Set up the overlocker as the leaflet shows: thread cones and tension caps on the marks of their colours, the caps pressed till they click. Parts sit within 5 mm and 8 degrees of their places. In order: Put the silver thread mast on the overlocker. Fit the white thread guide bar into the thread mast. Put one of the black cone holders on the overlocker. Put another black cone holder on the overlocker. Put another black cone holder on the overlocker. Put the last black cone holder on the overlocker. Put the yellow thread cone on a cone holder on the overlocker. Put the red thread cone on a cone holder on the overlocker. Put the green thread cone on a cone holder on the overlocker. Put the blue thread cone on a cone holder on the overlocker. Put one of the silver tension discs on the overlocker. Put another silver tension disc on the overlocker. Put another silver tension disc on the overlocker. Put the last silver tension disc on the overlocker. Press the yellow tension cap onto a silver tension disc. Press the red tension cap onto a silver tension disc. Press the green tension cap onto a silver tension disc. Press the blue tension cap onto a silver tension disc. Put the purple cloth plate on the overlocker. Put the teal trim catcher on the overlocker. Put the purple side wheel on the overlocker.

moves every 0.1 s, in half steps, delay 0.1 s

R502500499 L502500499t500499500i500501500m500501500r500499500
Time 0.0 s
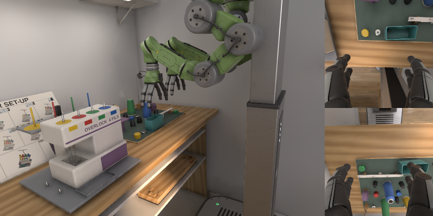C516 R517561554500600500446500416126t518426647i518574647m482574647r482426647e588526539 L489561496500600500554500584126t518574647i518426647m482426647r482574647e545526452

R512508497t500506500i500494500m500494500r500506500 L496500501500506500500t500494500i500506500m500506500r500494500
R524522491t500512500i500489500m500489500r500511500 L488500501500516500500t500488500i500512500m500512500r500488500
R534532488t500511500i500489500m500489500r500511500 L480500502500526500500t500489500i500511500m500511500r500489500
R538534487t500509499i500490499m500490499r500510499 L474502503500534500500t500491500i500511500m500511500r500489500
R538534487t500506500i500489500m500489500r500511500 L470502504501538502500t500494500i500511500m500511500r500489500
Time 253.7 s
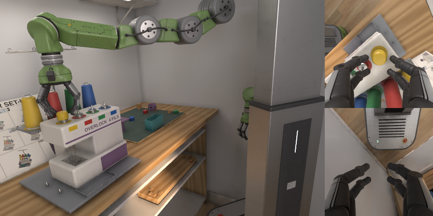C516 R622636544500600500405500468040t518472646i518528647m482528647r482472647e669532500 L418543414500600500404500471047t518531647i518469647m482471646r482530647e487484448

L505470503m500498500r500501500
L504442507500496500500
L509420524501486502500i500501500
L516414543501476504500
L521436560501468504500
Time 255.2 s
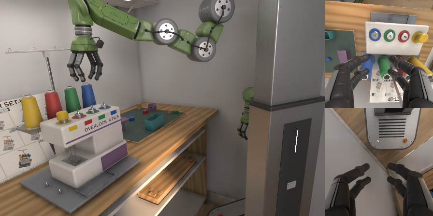C516 R622636544500600500405500468040t518472646i518528647m482528647r482472647e669532500 L429521453490599501451496413046t518531646i518469647m482469646r482531647e505485469

Re500500500 L523494573507460502500e524516533
Re498496501 L523494573507460502500e521518531
L523498573507458502500
L523500573507458502500
L522500571506460500500
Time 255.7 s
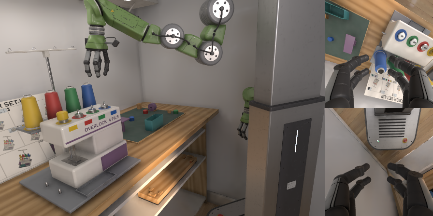C516 R622636544500600500405500468040t518472646i518528647m482528647r482472647e669532500 L434520471486599501486499401046t518531646i518469647m482469646r482531647e512489477

L523504573508460500500
L522506571508460500500
L523510573508460500500
L520510571508462500500
L523514573508460500500
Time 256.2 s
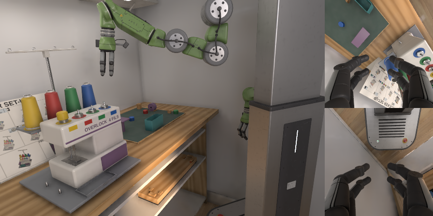C516 R622636544500600500405500468040t518472646i518528647m482528647r482472647e669532500 L440522492484599502525506403046t518531646i518469647m482469646r482531647e518495486

L522516571506460500500
L522520571506460500500
L522520571508460500500
L522524571508460498500
L522526571508462498500
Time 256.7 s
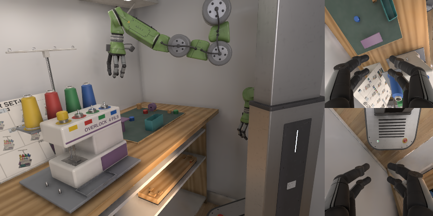C516 R622636544500600500405500468040t518472646i518528647m482528647r482472647e669532500 L444527508484599502555511417046t518531646i518469647m482469646r482531647e522499491

L522530571508462498500
L522534571508460498500
L522538571507460496500
L522540571507460496500
L522542571505460496500
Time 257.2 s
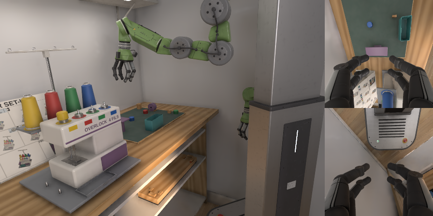C516 R622636544500600500405500468040t518472646i518528647m482528647r482472647e669532500 L450537529486599502583513445046t518531646i518469647m482469646r482531647e525501499

L522546571505462496500
L522550571505462496500
L522552569505460495500
L522552569505460495500
L522552569505460496500
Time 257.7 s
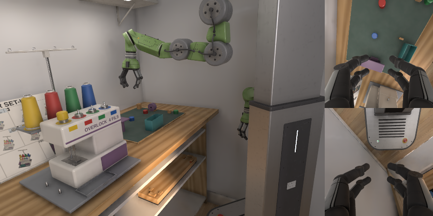C516 R622636544500600500405500468040t518472646i518528647m482528647r482472647e669532500 L455549545490599501596510475046t518531646i518469647m482469646r482531647e525503504

L522552569505462496500
L522552569505462496500
L522552571505460495500
L522552569503460495500
L520550569503460497500
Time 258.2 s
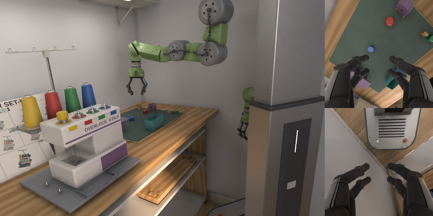C516 R622636544500600500405500468040t518472646i518528647m482528647r482472647e669532500 L461565566495600500599505515046t518531646i518469647m482469646r482531647e522504515

L520552569503460497500
L522552569503460497500
L522552569503462497500
L522550569503462497500
L521548565501464498500
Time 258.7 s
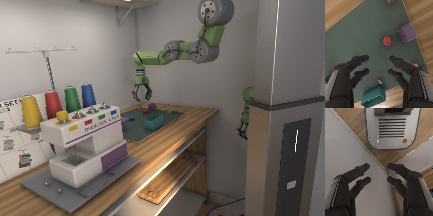C516 R622636544500600500405500468040t518472646i518528647m482528647r482472647e669532500 L466579584499600499588501548046t518531646i518469647m482469646r482531647e518503528

L514542548501472498500
L508534529502482499500
L506524513
L502512501
hold
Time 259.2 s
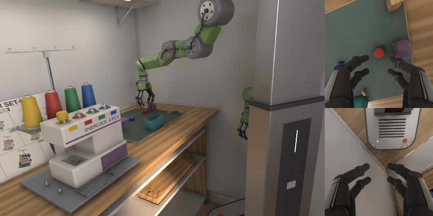C516 R622636544500600500405500468040t518472646i518528647m482528647r482472647e669532500 L468587591500600499580500560046t518531646i518469647m482469646r482531647e516503535

L501500498
hold
hold
hold
hold
L501496496
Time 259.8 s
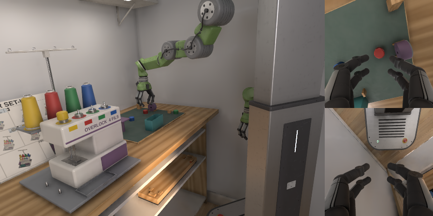C516 R622636544500600500405500468040t518472646i518528647m482528647r482472647e669532500 L468588591500600500580500560046t518531646i518469647m482469646r482531647e516504535

hold
L501498496
hold
hold
hold
Re498498501 L505518496e500516500
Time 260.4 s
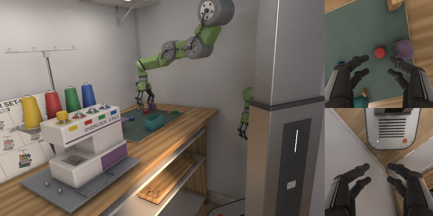C516 R622636544500600500405500468040t518472646i518528647m482528647r482472647e669532500 L468587591500600500580500560046t518531646i518469647m482469646r482531647e516504534

Re498496501 L509538495e503534497
L509552493
L503550497
L502542499
L502530499
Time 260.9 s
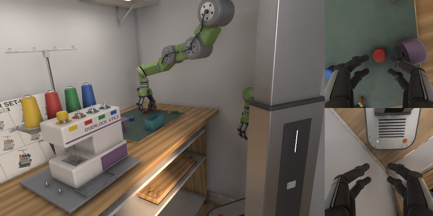C516 R622636544500600500405500468040t518472646i518528647m482528647r482472647e669531500 L469599590500600499580500560046t518531646i518469647m482469646r482531647e516510535

L502514499502500499500
hold
hold
hold
Lt500498500i500503500m500502500r500497500
Lt500492500i500509500m500508500r500491500
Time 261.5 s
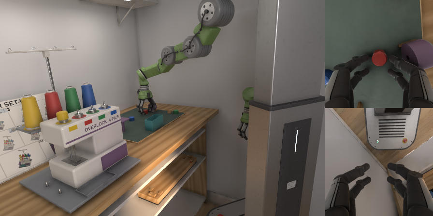C516 R622636544500600500405500468040t518472646i518528647m482528647r482472647e669531500 L469601590501600500580499560046t518531646i518469647m482469646r482531647e515510535

Lt500489500i500512500m500512500r500488500
Lt500490500i500506500m500511500r500495500
Lt500495500i500506500m500505500r500495500
Lt500495498i500509497m500505498r500493498
Lt500485494i500526490m500519492r500477491
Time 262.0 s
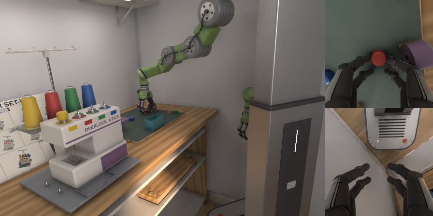C516 R622636544500600500405500468040t518472646i518528647m482528647r482472647e669531500 L469601590500600500580500560029t518522647i518477648m482481646r482520647e515510535

Lt500475488i500538480m500532483r500467482
L501494498t500474488i500538480r500472484
L502472491500504500500t500475489i500537482m500518491r500482491e512514484
L502450479500510500500t500477491i500534484m500515493r500485493e518522470
Re502504499 L502448456500522500500t500479492i500532485m500514494r500487494e524524454
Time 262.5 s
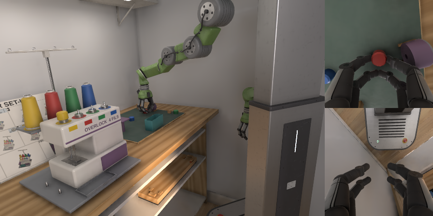C516 R622636544500600500405500468040t518472646i518528647m482528647r482472647e669531500 L469599590500600500580499560025t518520646i518479647m482494641r482504641e516511534

Re501508498 L502456435500534500500t500480492i500530486m500512494r500488494e524520445
L503466424500540500500t500482493i500528488m500510495r500491495
L501466425498542501500t500483494i500525490m500508497r500493497
L501470423498542499500t500484495i500524491m500506498r500494498
L501468425498542499500t500485495i500523492r500495498
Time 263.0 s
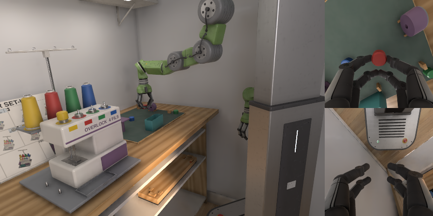C516 R622636544500600500405500468040t518472646i518528647m482528647r482472647e669532500 L469588573499600501595500531026t518521646i518479647m482493642r482505642e524518517

L501468423499540498500t500486495i500522492m500505498r500495498
L501468423499540498500t500487496i500519493m500502499r500498499
L503468422498542501500t500489497i500517495m500501500r500499500
L503468424498542501500t500490497i500516495m500499500r500501500
L501468425498540499500t500491497i500514496m500498501r500502501
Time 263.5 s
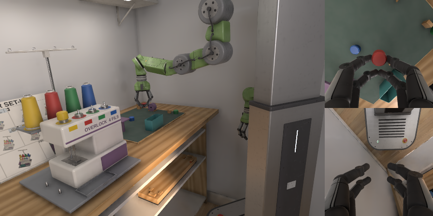C516 R622636544500600500405500468040t518472646i518528647m482528647r482472647e669532500 L469580556500600501600500499027t518521647i518479647m482493643r482506642e530520507

L499468425498540499500t500492497i500512496m500497501r500503501
L499468423498542499500t500493497i500511496m500496501r500504501
L499468423499542498500t500493498i500511497
L497468424499542498500t500491498i500514496m500501500r500499500
L495470424498540501500t500487496i500519493m500507497r500493497
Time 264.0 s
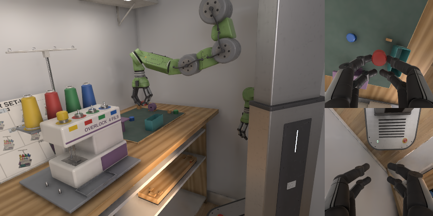C516 R622636544500600500405500468040t518472646i518528647m482528647r482472647e669532500 L469571535500600501592500460027t518522647i518479647m482488644r482510644e535520496

L493468425498540501500t500484494i500523491m500511495r500489495
L491468426498542499500t500486495i500521492m500507497r500493497
L490468428499542498500t500488496i500518494m500502500r500498500
L488468429500540500500t500489496i500516494m500500501r500500501
L488468429498540501500t500490497i500515495m500499501r500501501
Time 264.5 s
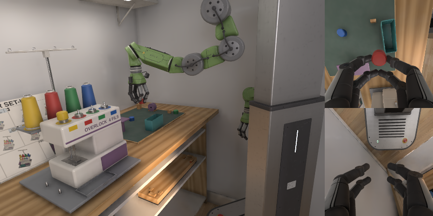C516 R622636544500600500405500468040t518472646i518528647m482528647r482472647e669532500 L466563516500600501571501430026t518521647i518479647m482492643r482506643e537519491

L486468429498540501500t500491497i500514495m500498500r500502500e487498485
L484468430498540499500t500492498i500512497m500497501r500503501
L482468428500540500500t500493498i500511497m500496501r500504501
L480468429500540500500m500498501r500502501
L478470431498540501500
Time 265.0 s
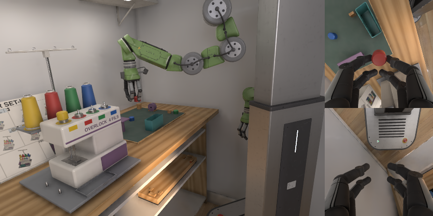C516 R622636544500600500405500468040t518472646i518528647m482528647r482472647e670532499 L462556500500600501545501411027t518521647i518478647m482489644r482509644e534518488

L476468432498540501500t500491497i500513496m500501499r500499499
L476466432498540501500i500514496m500502499
L474466432500540500500
L473468433500540500500t500490497i500516495m500502499r500498499
L470468432498540501500t500489496i500517494m500503499r500497499
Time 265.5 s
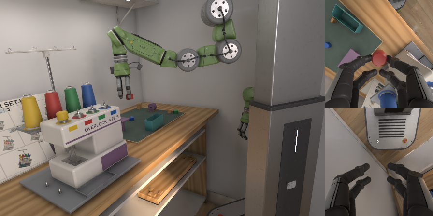C516 R622636544500600500405500468040t518472646i518528647m482528647r482472647e670532499 L455547480501600501506501400027t518521647i518478647m482490643r482509643e525511482

L471468434498540501500
L469466434498540501500i500516495m500501500
L467466435499540502500
L465466435499540502500t500491497i500515495r500501500
L467468435501540502500
